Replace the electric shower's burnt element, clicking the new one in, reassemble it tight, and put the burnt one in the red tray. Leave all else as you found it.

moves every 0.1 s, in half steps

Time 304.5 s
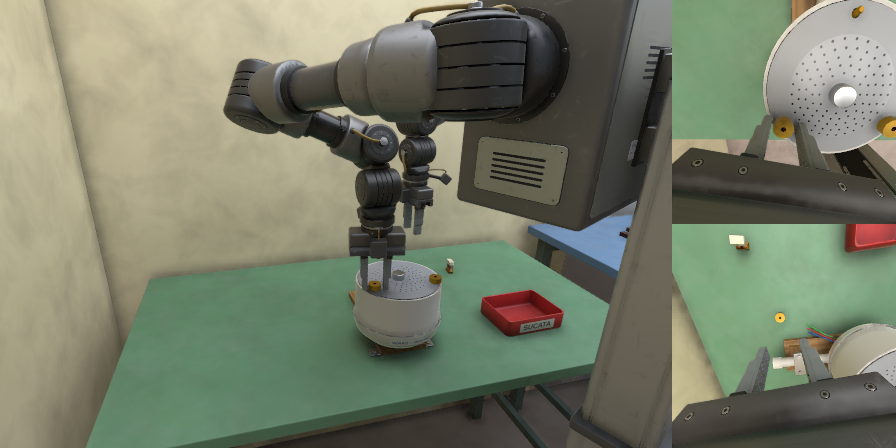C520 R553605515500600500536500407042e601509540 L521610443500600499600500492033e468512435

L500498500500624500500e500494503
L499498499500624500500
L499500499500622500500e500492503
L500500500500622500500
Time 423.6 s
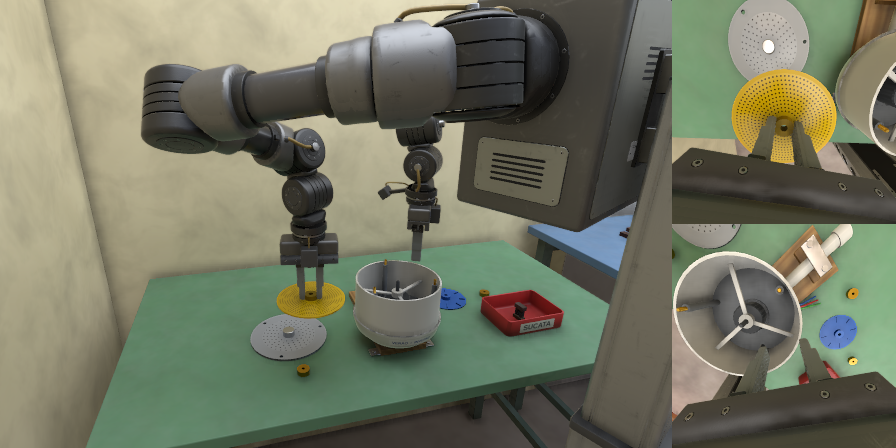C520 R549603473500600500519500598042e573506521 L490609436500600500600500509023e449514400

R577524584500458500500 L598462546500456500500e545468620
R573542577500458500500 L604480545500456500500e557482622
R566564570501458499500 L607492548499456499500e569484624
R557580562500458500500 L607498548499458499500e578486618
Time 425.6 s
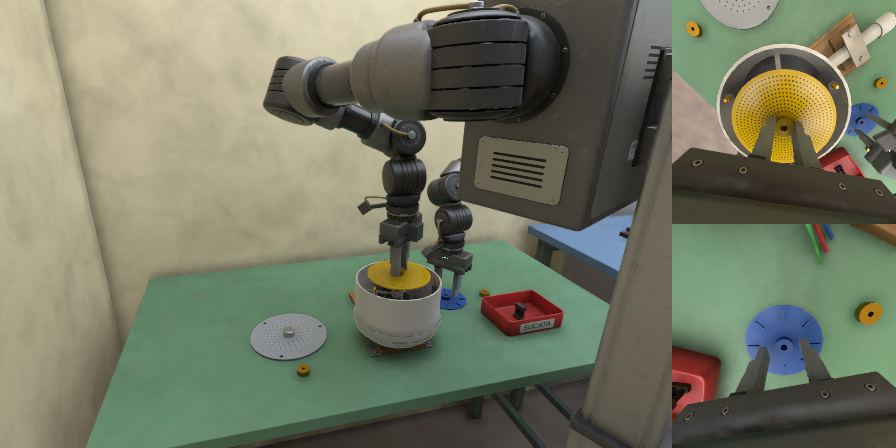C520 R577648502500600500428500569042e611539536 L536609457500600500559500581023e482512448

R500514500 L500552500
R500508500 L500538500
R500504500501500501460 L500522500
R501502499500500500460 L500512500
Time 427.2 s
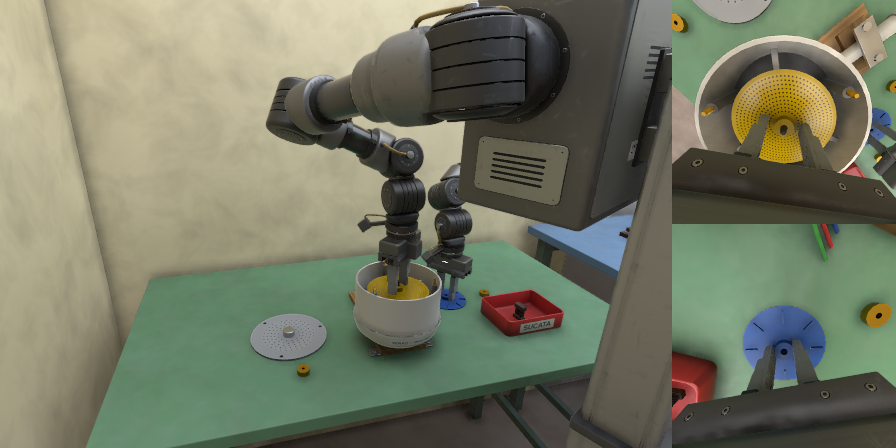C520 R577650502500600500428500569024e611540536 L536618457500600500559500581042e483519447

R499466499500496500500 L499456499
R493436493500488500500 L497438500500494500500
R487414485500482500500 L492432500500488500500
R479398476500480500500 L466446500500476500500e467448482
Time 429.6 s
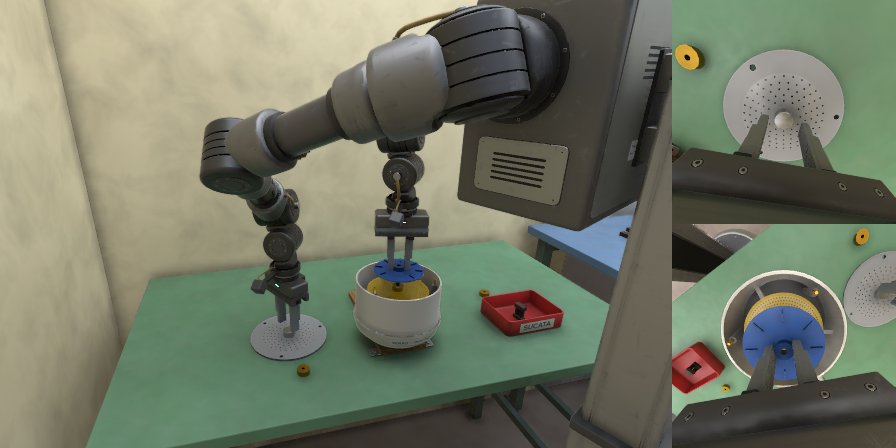C520 R535605457500600500400500505024e560509505 L472644460500600500433500575042e460534415

hold
hold
R500518500 L500514500
R500536500 L500526500
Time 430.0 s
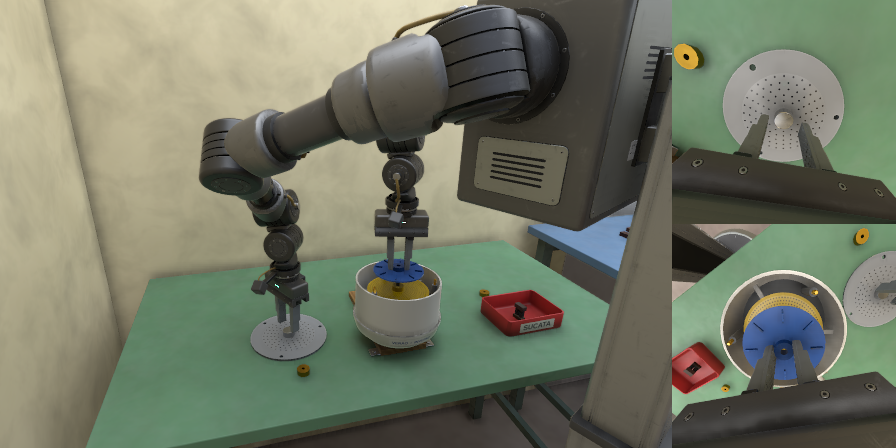C520 R535606457500600500400500505024e560510505 L472645460500600501433499574042e460535414

R501544499 L501526499
R500538500 L500516500
R500526500 L501510499
R501516501 L500506500500500500460
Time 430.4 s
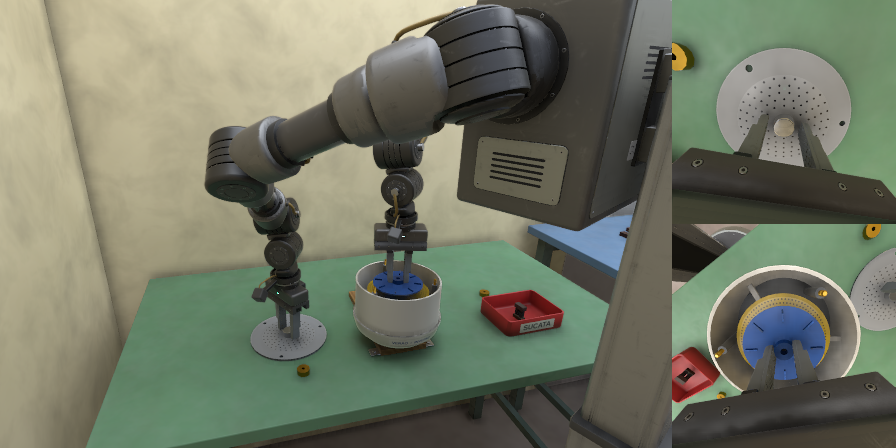C520 R535613457500600500400500505024e560515504 L472649459500600501433500575042e462538415

R501508499 L500502500500500500460
L500502500500500500460
R500502500 L500502500500500500465
hold
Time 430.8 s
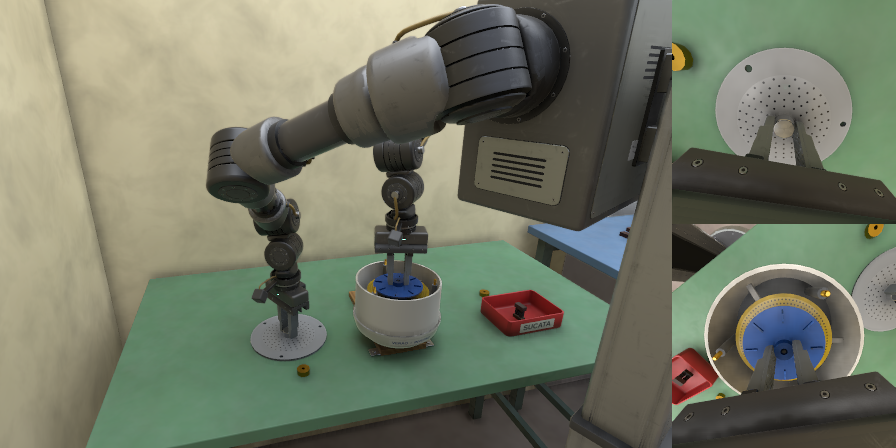C520 R535614457500600500400500505024e560516504 L472649459500600501433500575026e462538415

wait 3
R500500500500500500518
L500498500
L500484500500502500500
R500496500 L503464500500504500500
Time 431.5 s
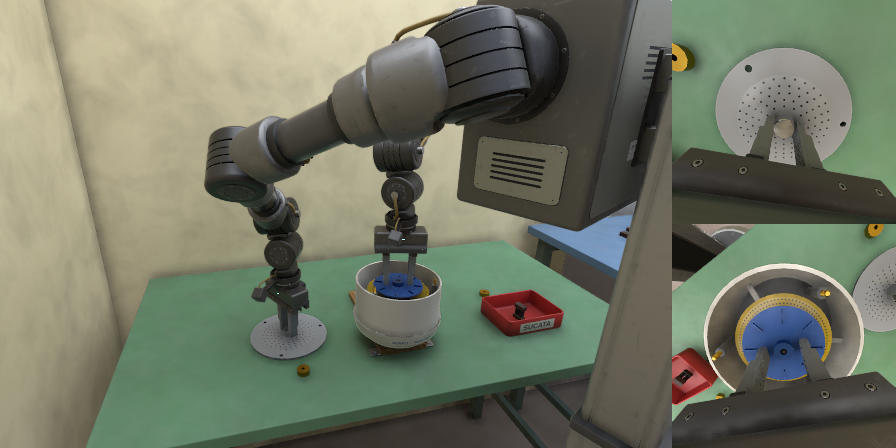C520 R535614457500600500400500505042e561516504 L472648459500600501434500575026e461537415

R500478500 L510434501500510500500e479450499
R503458500 L523410500500516500500
R510446504500502500500 L531392500500518500500
R523448514500506500500 L538386498499520499500
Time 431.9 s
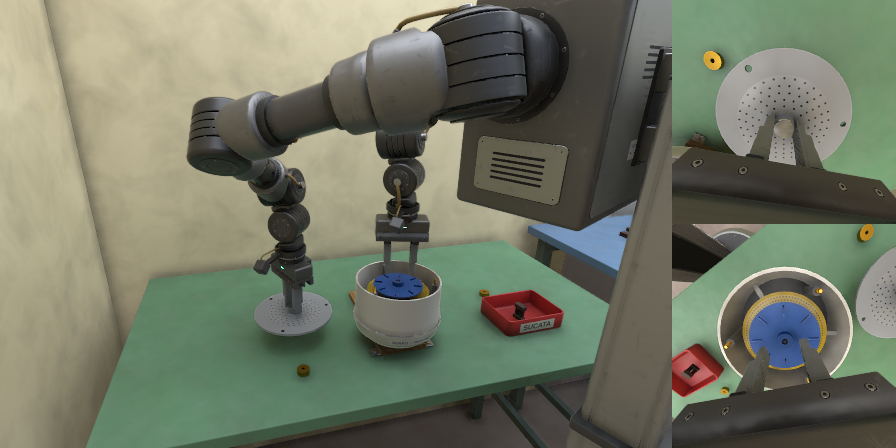C520 R536606458500600500400500506042e561511505 L476630459500600501442499581026e457526414

R546464531500510500500 L541384498499520499500
R570484552500514500500 L540384500499520501500e489424509
R587498563500514500500 L540394500499520501500e493426510
R594504567500514500500 L541410501499520499500e499438513
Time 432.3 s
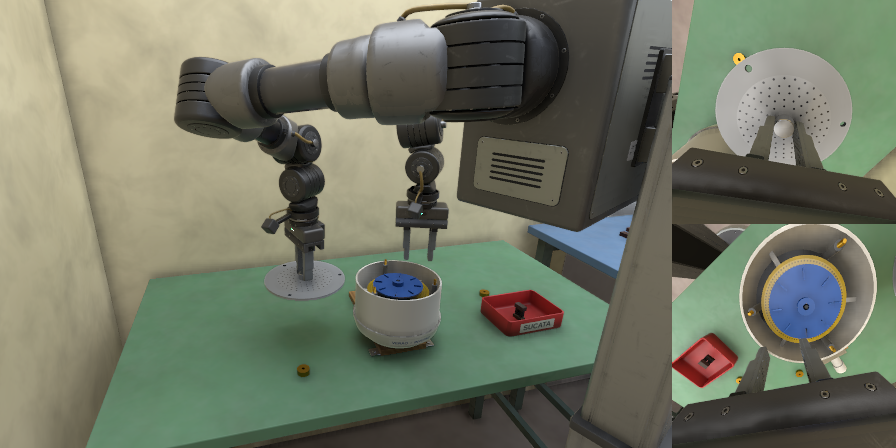C520 R550603468500600500401500515042e569508516 L484608459499600501454499589026e454512414

R595510565500514500500 L548440499499520499500e507460521
R593518563500514500500 L561468498499520499500
R588532558499514499500 L585488496500520500500
R584548557500514497500 L606496497500520500500
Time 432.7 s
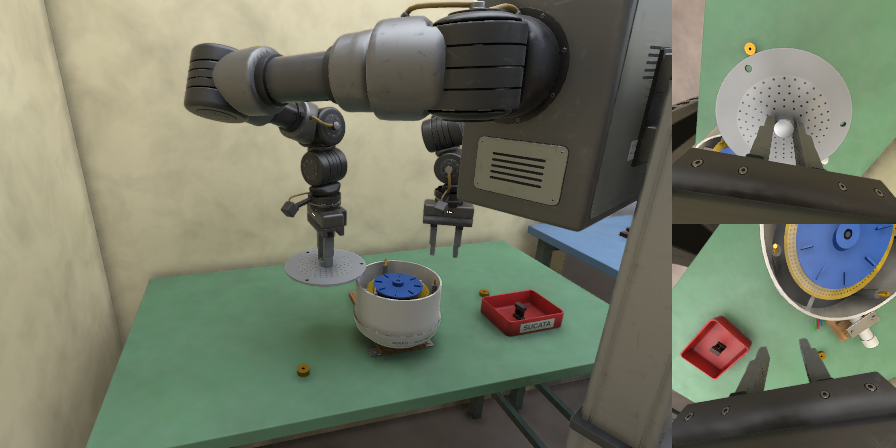C520 R568608480500600500403500525042e584511530 L497602458500600501466499594026e456507420

R578564554501514499500 L619500496500520500500
R576572551500514500500 L623500497499520499500e562496586
R574574550500514500500 L623502497500520500500e576488594
R573572549500514500500 L616504496500520500500e580496587
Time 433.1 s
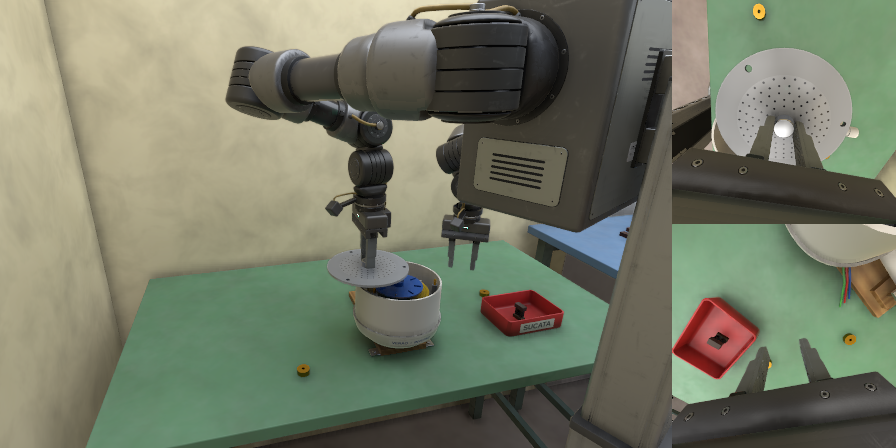C520 R582622490500600500406500534042e602523539 L521603458500600501480499598026e468507436

R571572550500514500500 L598506495500520500500e571512567
R571574550500514500500 L578508495499520499500e560516550
R570574549501514501500e622552510 L548504497499520499500e539508529
R566570545501514501500e617550503 L527502498500520500500e523502514
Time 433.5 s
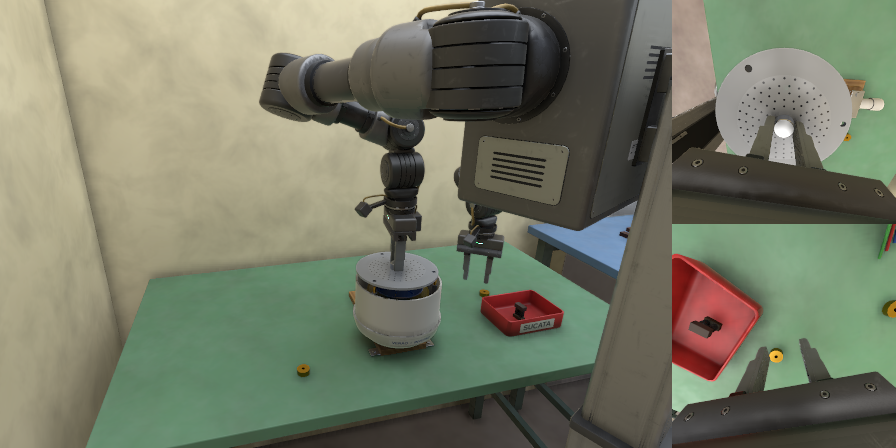C520 R597637500500600500410500543042e625532543 L535604457500600500493500600026e480509447

R556558538500514500500 Le507498507
R543544531500514500500 L503500500
R524526518500514500500
R513514507500512500500
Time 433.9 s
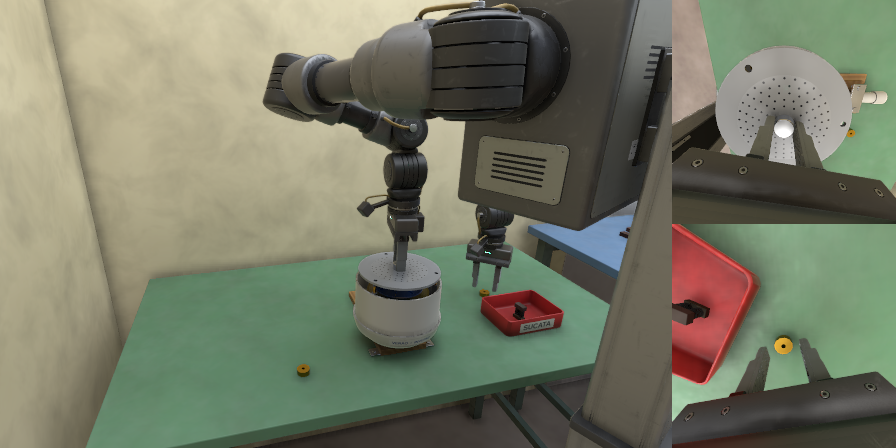C520 R604645505500600500414500551042e639537542 L536604457500600500497500600026e482509448

R503504503501508501500
hold
hold
R501514499 L500514500
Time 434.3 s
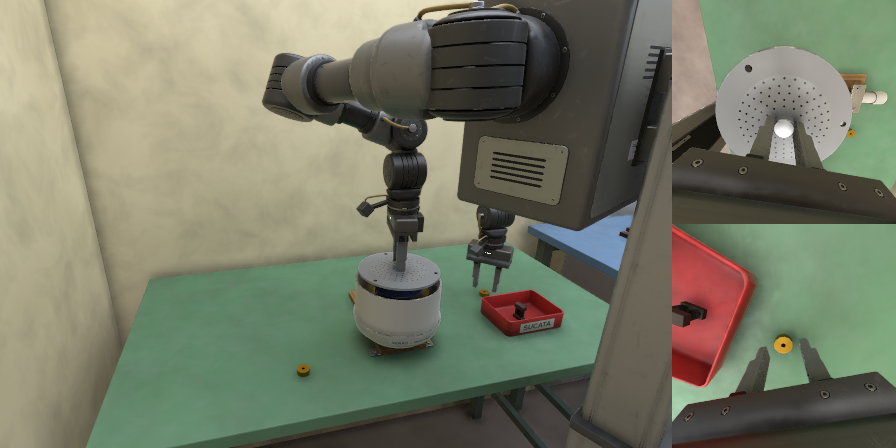C520 R605645506500600500415500553042e640538542 L535604458500600500497500600026e482509448

R501526499 L500530500
R501528499 L500532500
R499518501 L500522500
R500510500 L500512500
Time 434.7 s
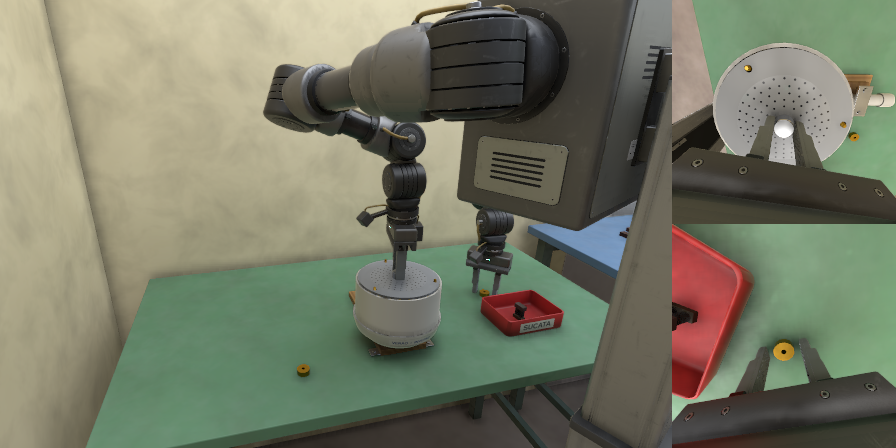C520 R605650506500600500415500553042e640541541 L535610458500600500497500600026e482514448

R500504500500500500460
R501502499500500500460
R500502500500500500460
R500502500500500500470
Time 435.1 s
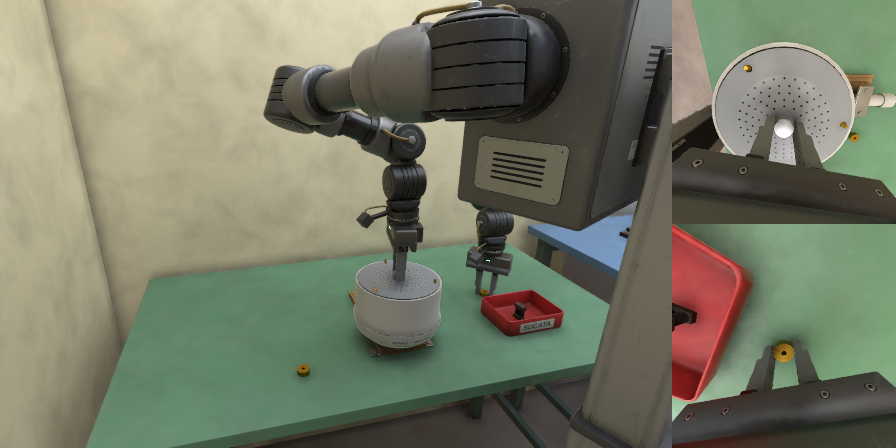C520 R605650506500600500415500553025e640541540 L536610458500600500497500600026e482514448

hold
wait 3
R500488500 L500500500500502500516
R497472497500494500500
R486448486500482500500
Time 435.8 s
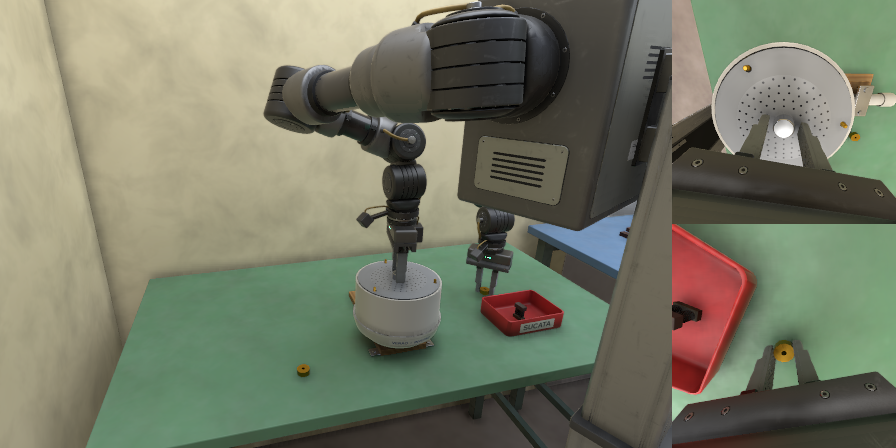C520 R605647505500600500414500551025e640540541 L536610458500600500498500600042e482514448

R473434471500468500500 L499496499
R457426455500460500500 L499480499500496500500
R447428443499458499500 L493464496500492500500
R441432437500458497500 L473462485500478500500
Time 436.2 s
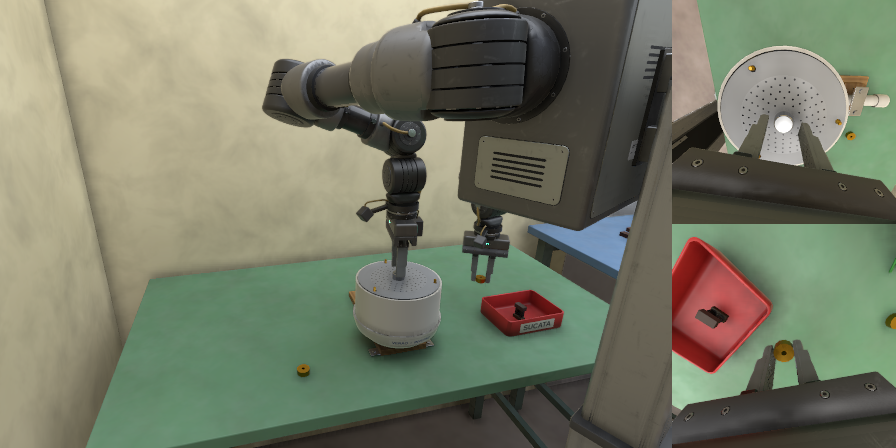C520 R596633496500600500404500526025e628534543 L535606457500600500494500600042e482512448

R440434436501458499500e370466484 L449472467500466500500
R440434436500460500500 L423486453501460499500
R440432436500460500500 L407498443501458499500
R438432434500460500500 L400506439499458499500e414496402
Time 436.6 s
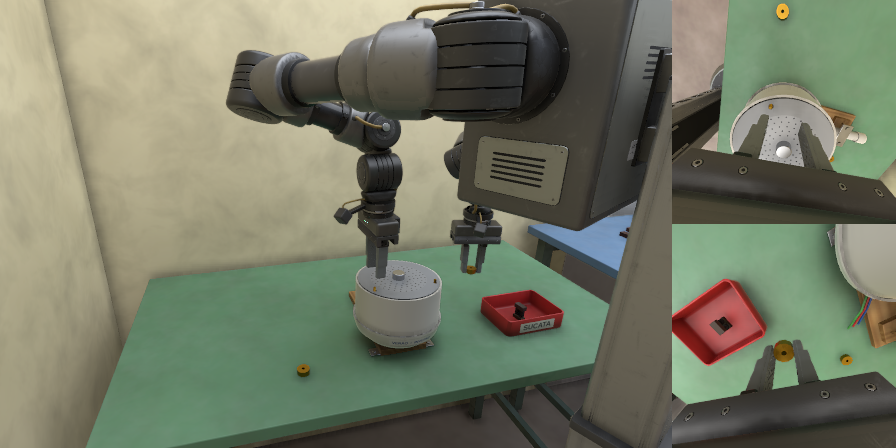C520 R584620483499600500400499498025e604527538 L519603448500600501467499594042e468509436

R440434436501458499500 L402512440499458499500e422496396
R440434436500458500500e382430441 L406524444500458500500
R441436434499460499500e390420435 L412540447500458500500
R441448434499460499500e407436432 L422564451499458501500
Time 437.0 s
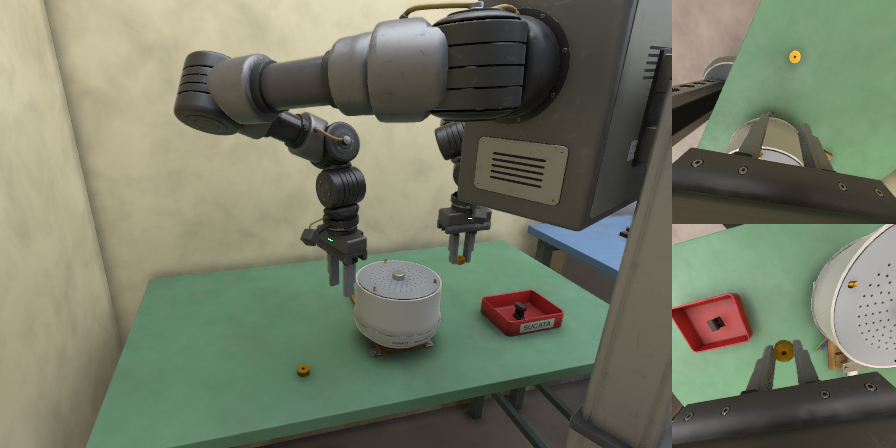C520 R572607471500600500404500471025e580514527 L501609437501600500441500581042e454510415

R440464433500458500500e421460432 L430580457499458501500
R436486431500458500500e430482429 L439590463500458500500
R436500431500460500500 L444594468501458501500
R444508440499460501500 L454598472501458501500
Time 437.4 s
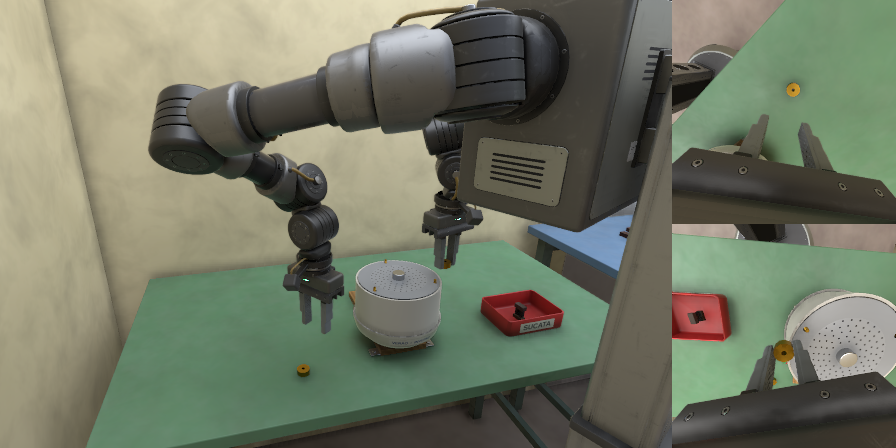C520 R560604457500600501417501445025e566509513 L489627430500600500420500561042e450522399

R457506452499458501500 L462600476501458501500
R474504472499458501500 L472584483500458500500
R489502486500462500500 L482564490500458500500
R496502496500476500500 L490540496500456500500e508526491
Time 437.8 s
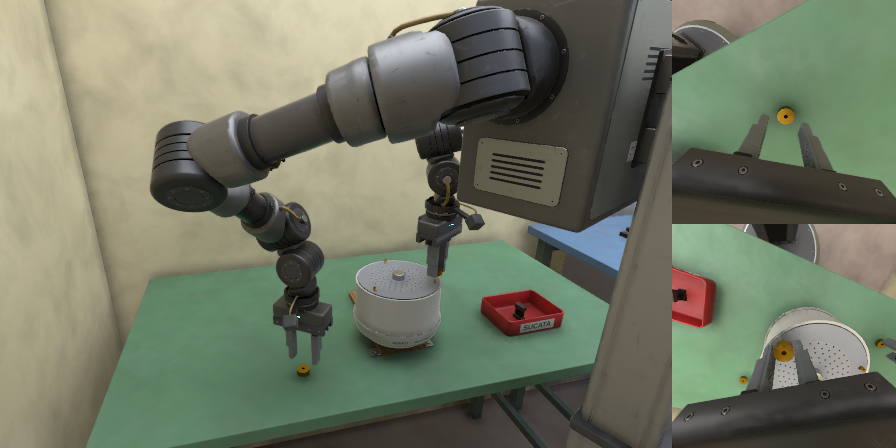C520 R555605452500600500434500425025e561510506 L484643427500600500406500535042e451533392

R500500500500490500500 L496522499501460501500
L500508500501474501500
hold
L500500500
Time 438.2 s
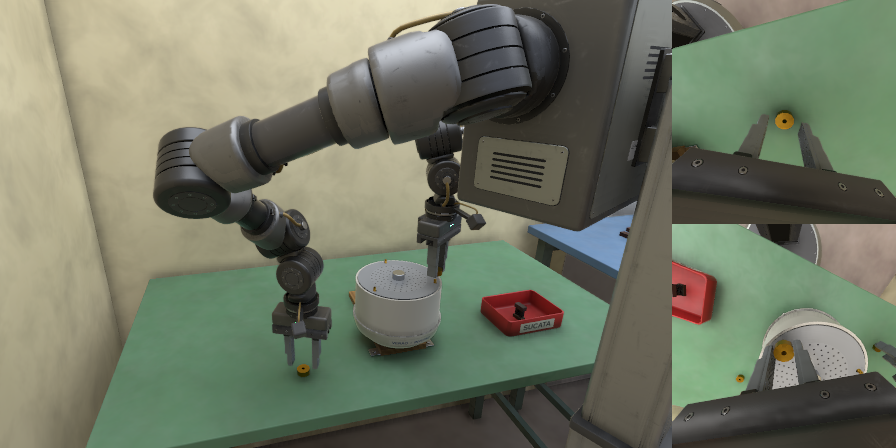C520 R555605452500600500436500423025e561510506 L483645426500600500402500520042e452535391

hold
hold
R501510501 L500512500
R500518500 L499526499
R500520500 L499528499
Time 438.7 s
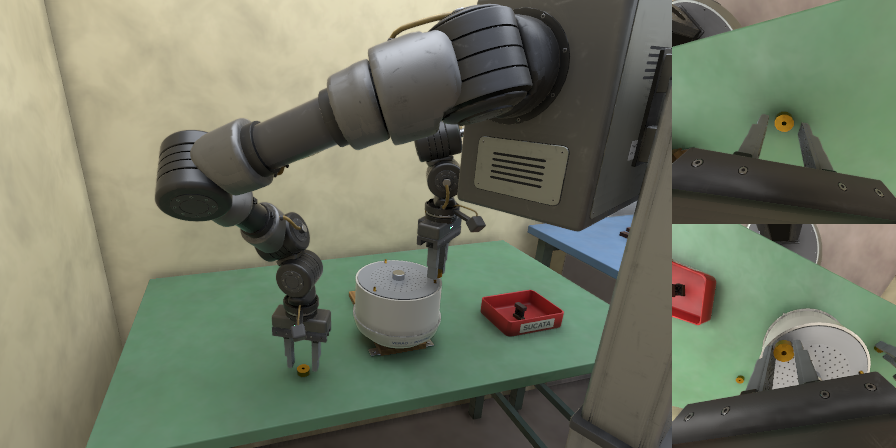C520 R555607452500600500436500423025e561511506 L483648426500600500402500520042e452537391

R500514500 L500518500
L501510501
R500504500500508500500 L501504501500500500460
R500502500500546500500 L500502500500500500460
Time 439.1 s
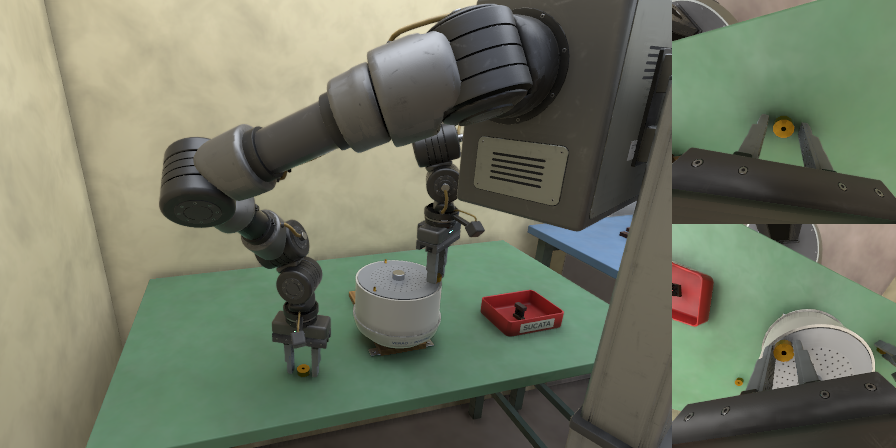C520 R555609452500600500435500424025e561513506 L483650426500600500402500520038e453538391

R500502500500590500500 L500502500500500500462
R500502500500614500500
R500500500500622500500
R500500500500624500500
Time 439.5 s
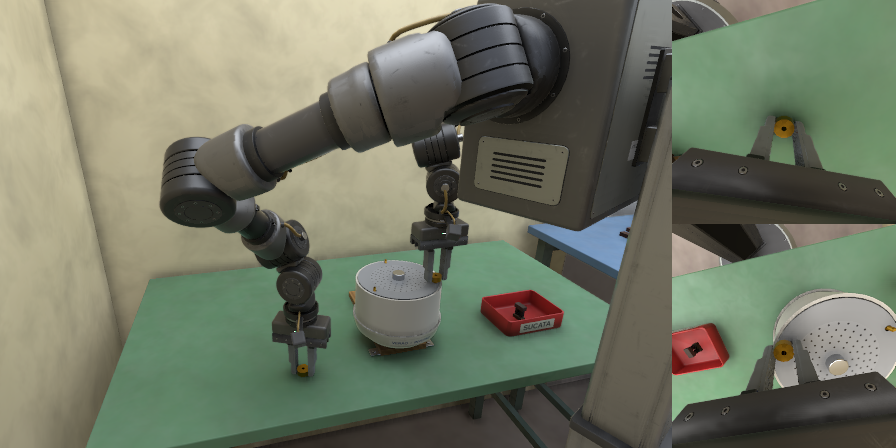C520 R555609452500600500402500483025e562516507 L483650426500600500402500520025e453539391

R500502500500624500500e496490496
R500500500500620500500
R500500500500622500500
R500500500500622500500e503508503
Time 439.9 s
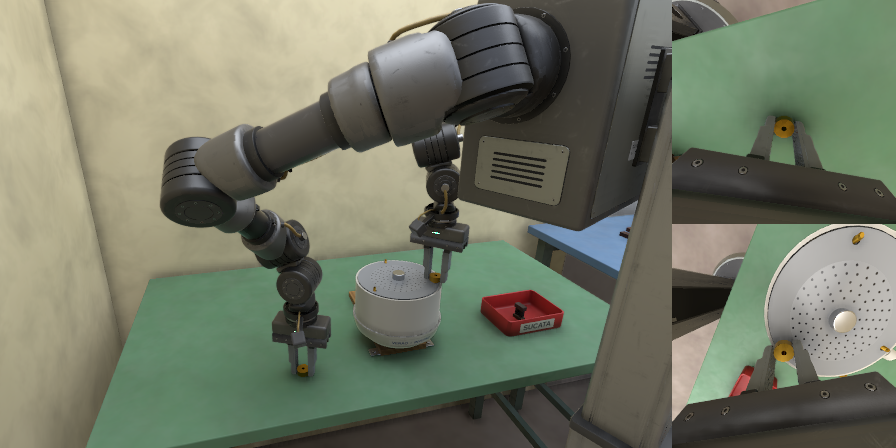C520 R555609452500600500421500561025e562516507 L483650426500600500402500520025e453538391

R500500500500624500500
R500500500500624500500e496490496
R500500500500624500500
R500500500500622500500e499496499
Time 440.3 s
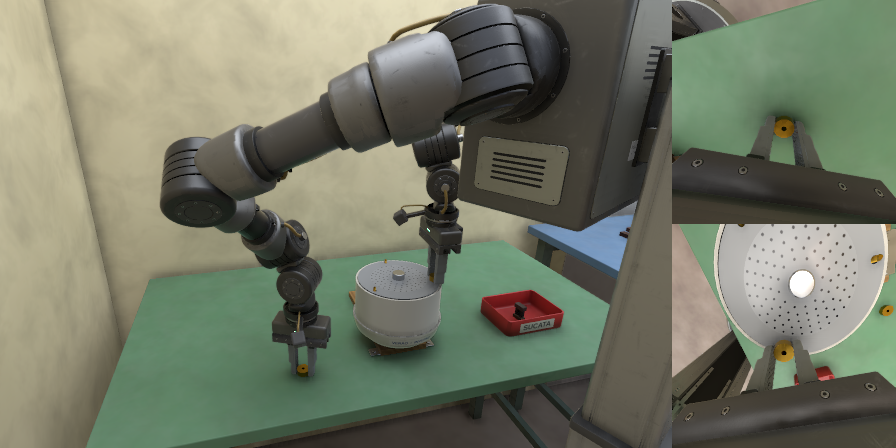C520 R555609452500600500493500600025e562515506 L483650426500600500402500520025e453539391

R500500500500622500500
R500500500500622500500e501504501
R500500500500622500500e496490496
R500500500500622500500
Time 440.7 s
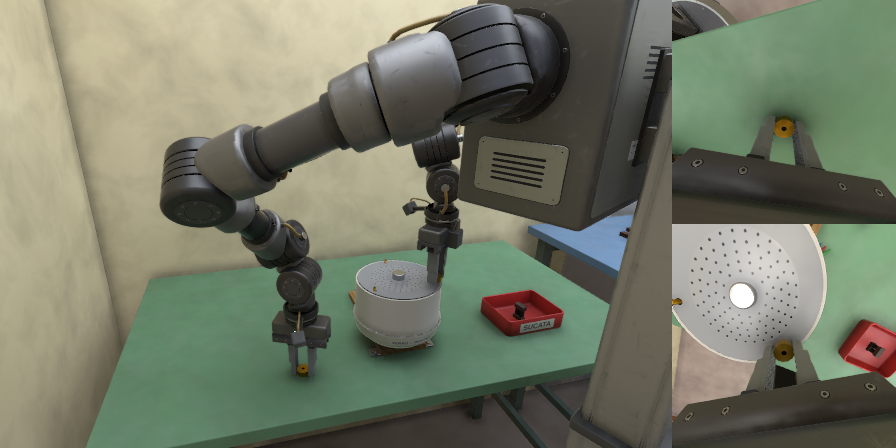C520 R555609452500600500569500573025e562515506 L483650427500600500402500520025e453539391

R500500500500622500500
R500500500500622500500e504512504
R500500500500622500500e500504497
R500500500500624500500e494486494
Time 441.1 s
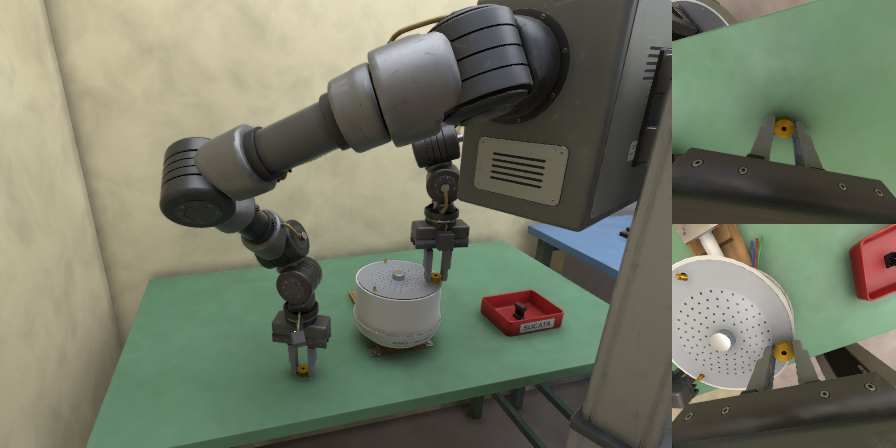C520 R555609452500600500600500498025e562516507 L483650427500600500402500520025e453539391

R500500500500624500500
R500500500500624500500
R500500500500624500500e504512504
R500500500500622500500
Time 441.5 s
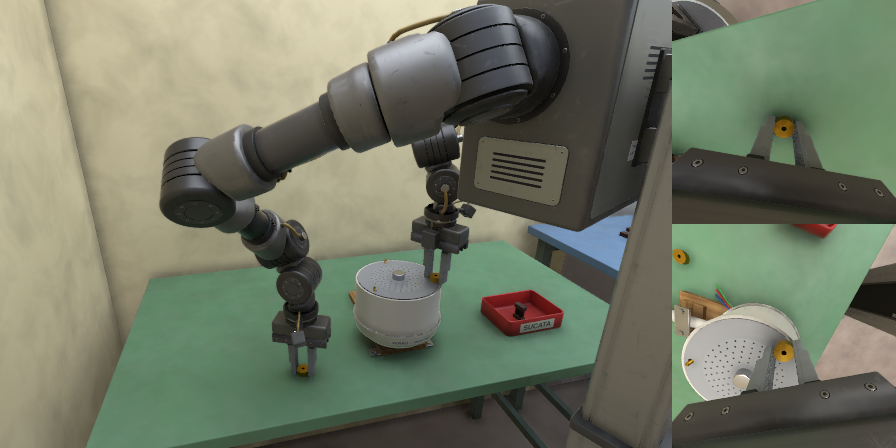C520 R555609452500600500565500424025e562517507 L483650427500600500402500520025e453539391

R500500500500614500500e496486499
R500500500500576500500
R500500500500534500500
hold
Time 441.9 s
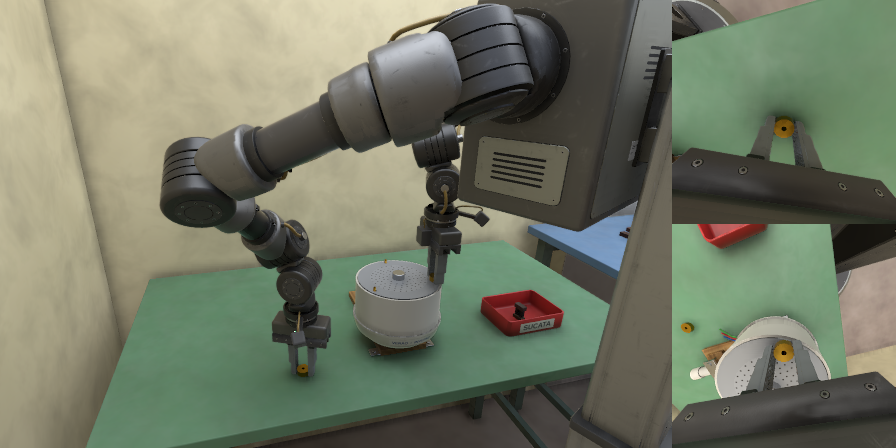C520 R555609452500600500516500401025e562515506 L483650427500600500402500520025e453539391

hold
R500500500500454500510e496488496 L500486500
R500500500500408500508 L500466500
R500500500500380500500 L500434500
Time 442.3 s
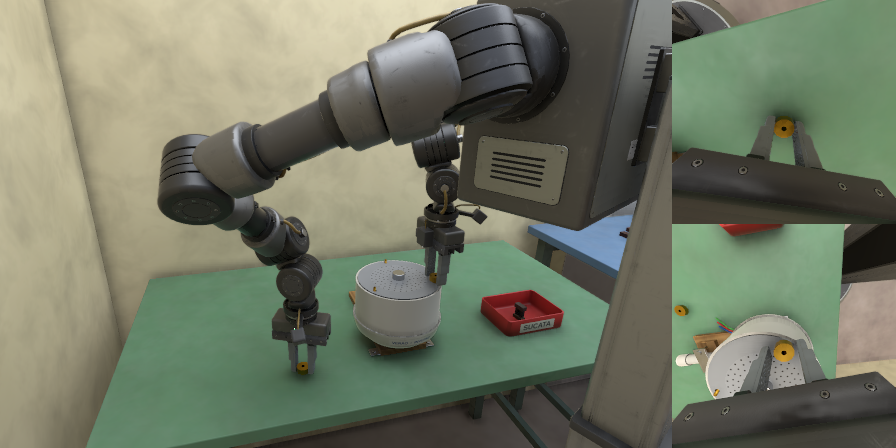C520 R555609452500600500544500410035e561513506 L483647427500600500402500520025e452537391

R503500500500378500500 L501410499e477442495
R501500499500378500500 L503392500e476430496
R500500500500378500500e499496499 L504384501e479426499
R500500500500378500500e503506503 L504382501499498499500e482424499
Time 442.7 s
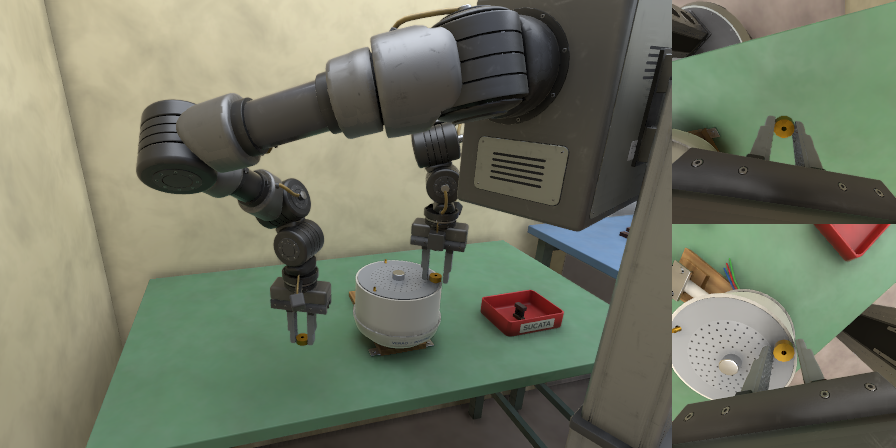C520 R555609452500600500596500472033e560511505 L483628426500600501402499520025e448524389

R501500501500378500500 L503386503e486424500
R501500501500378500500 L501404501e490432502
R500500500500376500500 L503426500
R500500497500378500500e501508501 L503454500500498500500
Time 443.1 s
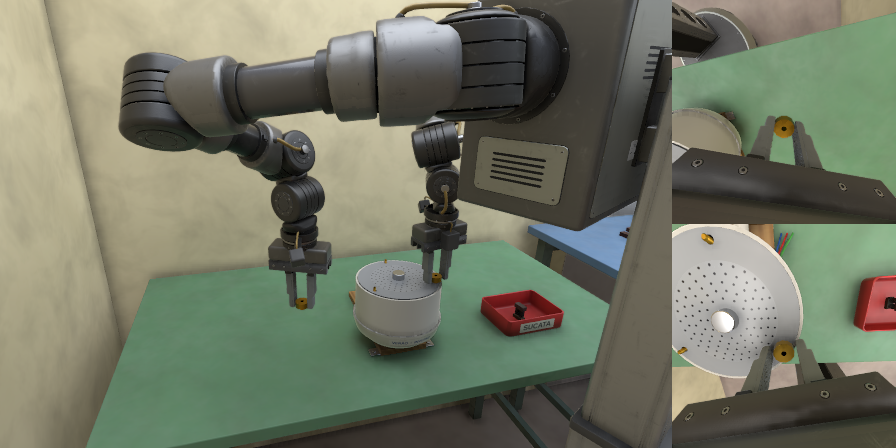C520 R555609452500600500585500552033e560510504 L484608427500600500402500520025e445511389

R500500500500378500500 L501474501
R501500501500380500500
R500500503500378500500 L500496500
R500500500500376500500e501504501
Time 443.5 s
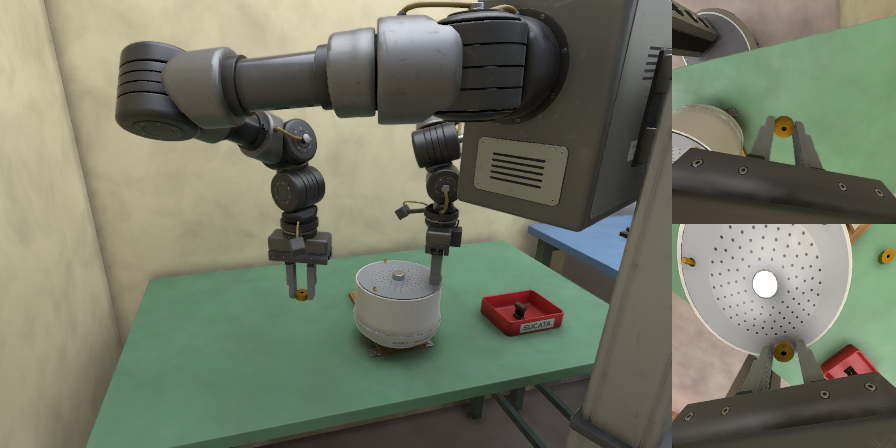C520 R555609452500600500519500598033e560511504 L484605427500600501402500519025e445509389

R500500500500378500500e506514506
R501500499500378500500
R500500500500378500500
R500500500500378500500
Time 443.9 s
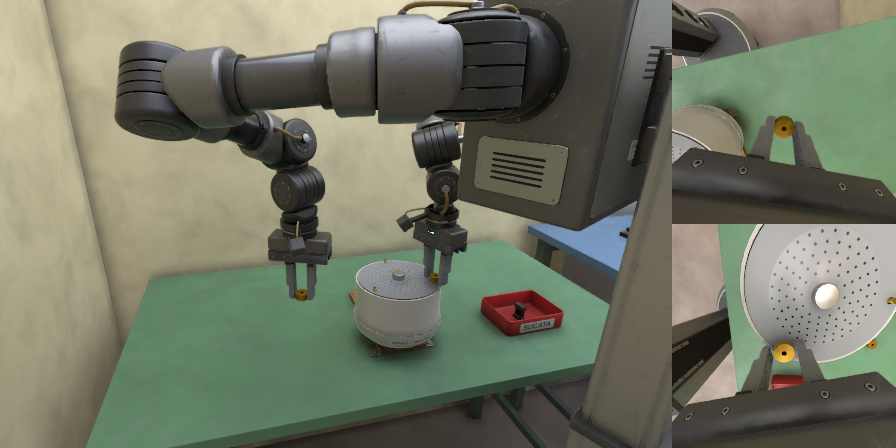C520 R555609452500600500440500580033e560511505 L484605427500600501402500519025e445509388

R500500500500378500500e503506503
R501500499499376499500
R501500499499376499500
R500500503500378500500
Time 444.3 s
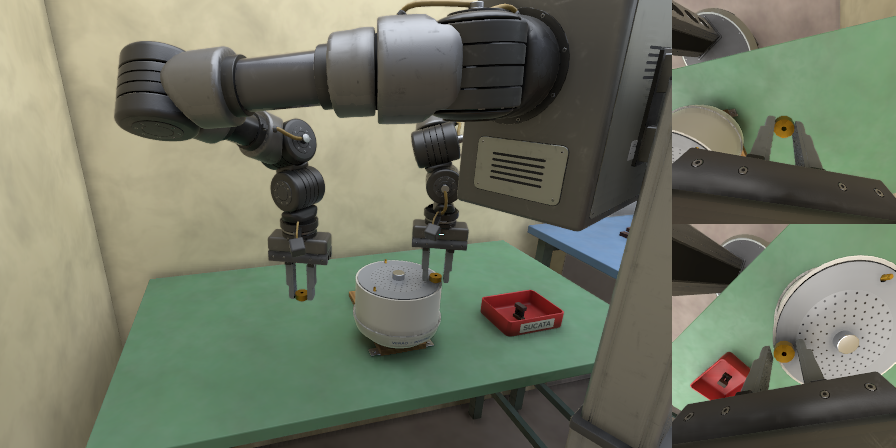C520 R555609452500600500400500508033e560511505 L484605427500600501402500519025e445509389

R500500500500378500500e501502504
R500500500500378500500e507516510
R500500500500394500467
R501500501500470500500
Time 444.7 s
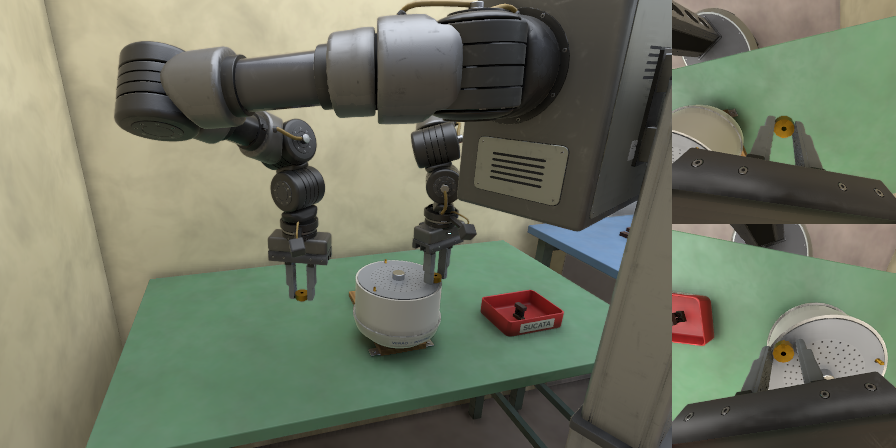C520 R555609452500600500424500434030e561512505 L484605427500600501402500519025e445509389

R500500500500556500500
R501500499500610500500
R501500499500622500500
R500500500500624500500
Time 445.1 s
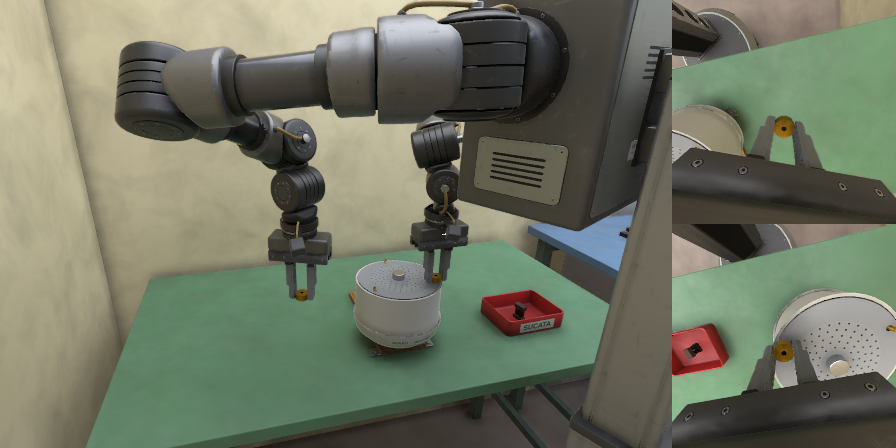C520 R555609452500600500402500483024e562515506 L484605427500600501402500519025e445509389

R500500500500624500500
R500500500500624500500e503506503
R500500500500622500500e494486494
R500500500500622500500
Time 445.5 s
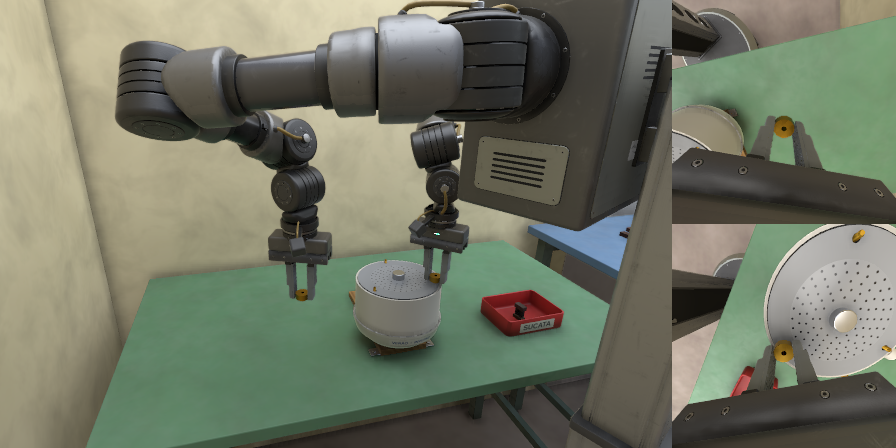C520 R555609452500600500421500562024e562516506 L484605427500600501402500519025e445509389

R500500500500622500500
R500500500500624500500
R500500500500622500500e497494497
R500500500500622500500e493482493
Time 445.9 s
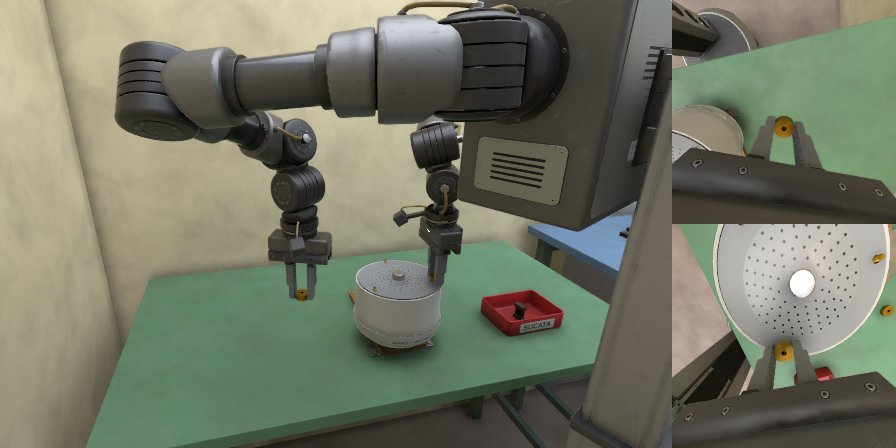C520 R555610452500600500492500600024e562517507 L484605427500600501402500519025e445509388

R500500500500624500500 L500500500
R500500500500624500500
R500500500500622500500
R500500500500620500500e497496497
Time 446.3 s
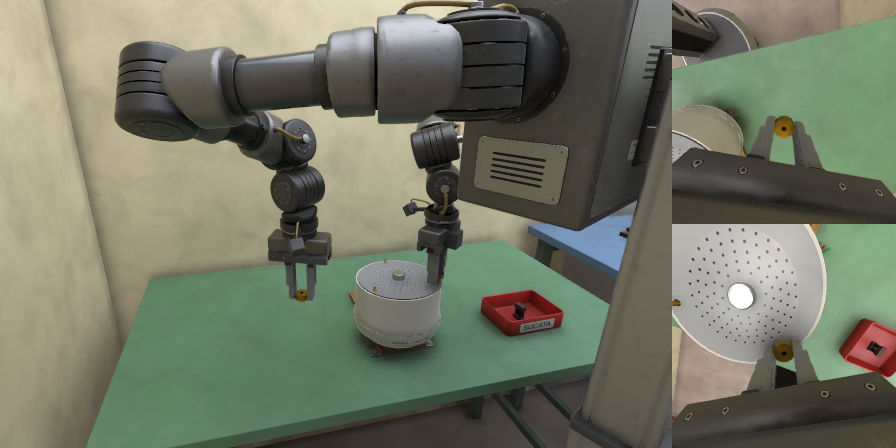C520 R555610452500600500569500572024e563517507 L484605427500600501402500519025e445509389

R500500500500622500500e493484493
R500500500500622500500
R500500500500622500500
R500502500500622500500e504512504
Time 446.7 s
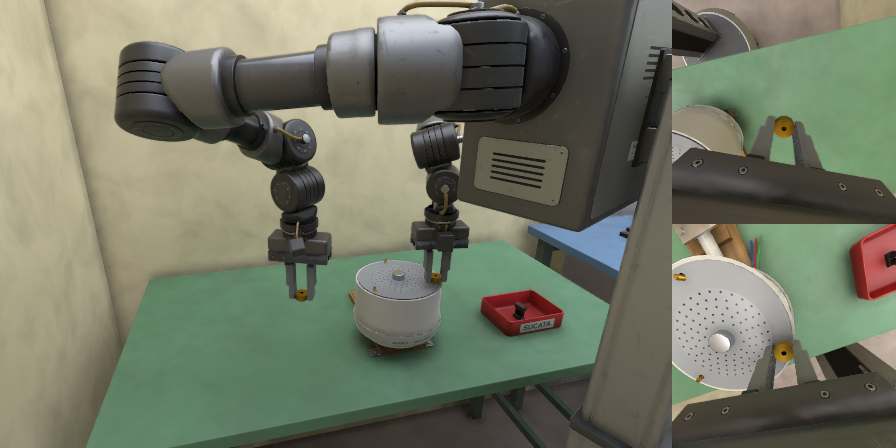C520 R555610452500600500600500498024e562517507 L484605427500600501402500519025e445509389

R500502500500624500500e496492496
R500502500500622500500e494484497
R500502500500622500500
R500502500500622500500
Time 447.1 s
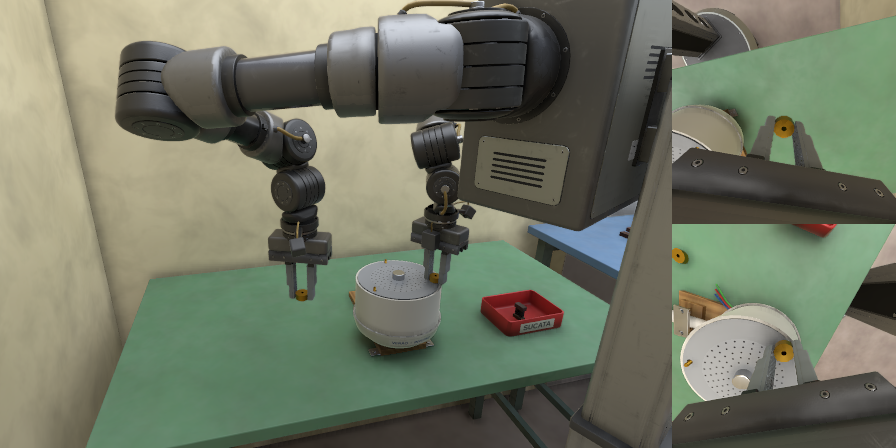C520 R555610452500600500565500424024e562515506 L484605427500600501402500519025e445509389

R500502500500614500500
R500502500500576500500
hold
hold
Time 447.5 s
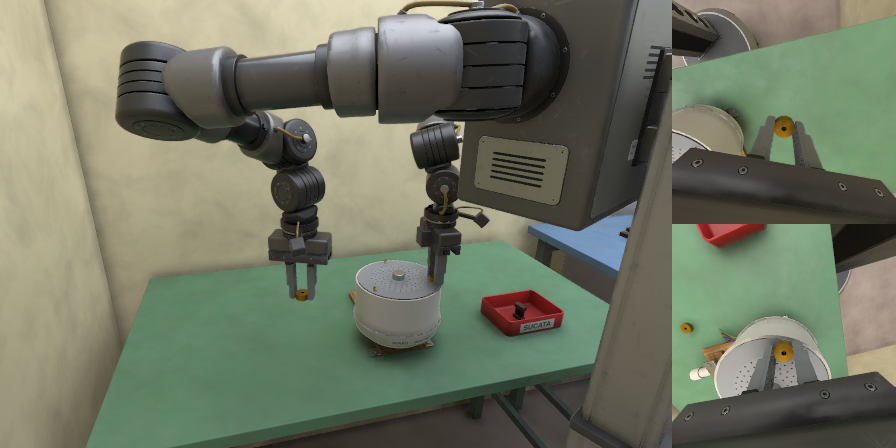C520 R555610452500600500516500401024e563518507 L484605427500600501402500519025e445509389

R500502500500500500500
hold
R500502500500474500510
R500502500500430500509e494488494
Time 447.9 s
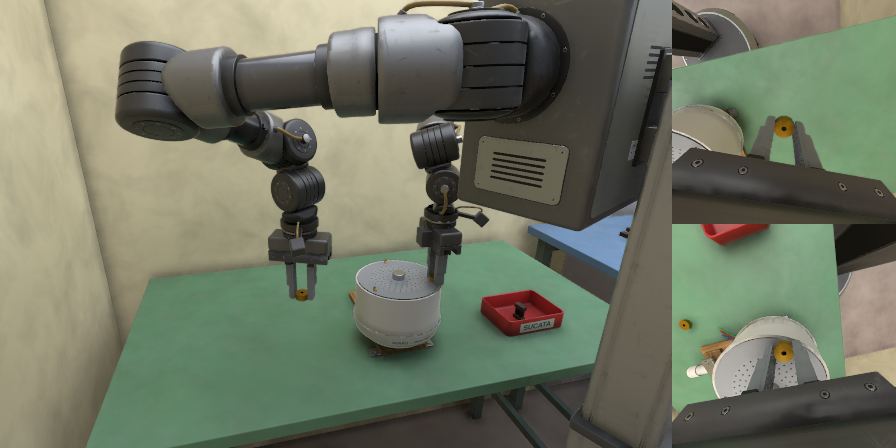C520 R555610452500600500526500404024e563518507 L484605427500600501402500519025e445509389

R500500500500394500500
R500500500500378500500
R501500499500376500500
R503500500500378500500e493482493
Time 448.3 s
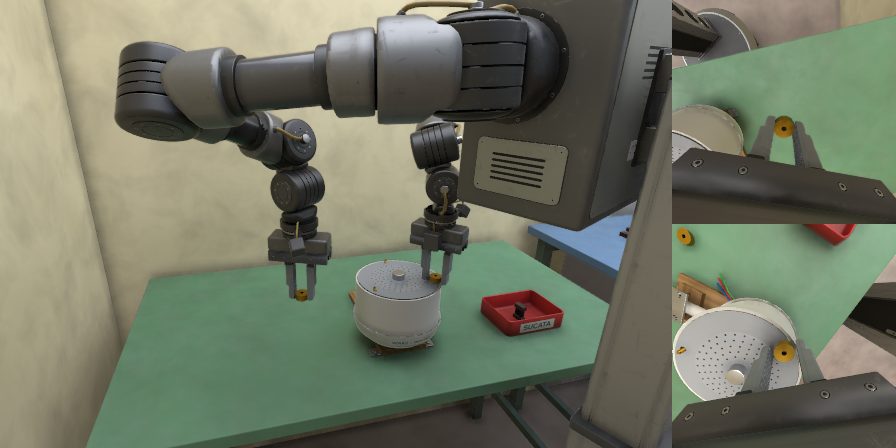C520 R555610452500600500588500452033e562515506 L484605427500600501402500519025e445509389

R503500500500376500500
R501498501500378500500
R500500500500378500500
R500500500500378500500e500500500
